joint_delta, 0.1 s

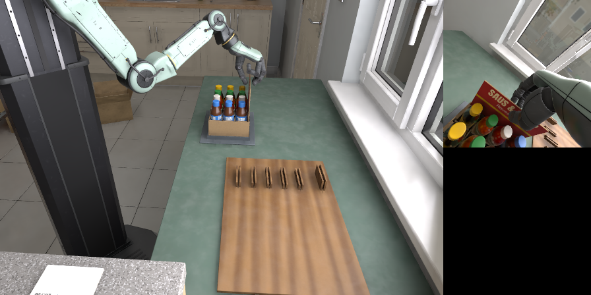R joints -89 25 90 -28 -83 38, 174 645 995, 7 5 -100, 69 72 9, 16, tips 20 36 148, 31 72 150, 9 71 149, -13 50 71. Torso joints 743. Base. Camera 944 -266 1467, -59 58 -55, 70 72 1

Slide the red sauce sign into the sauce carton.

R500501503500496498522t500488501i500512500m499513501r500499507 B500500500
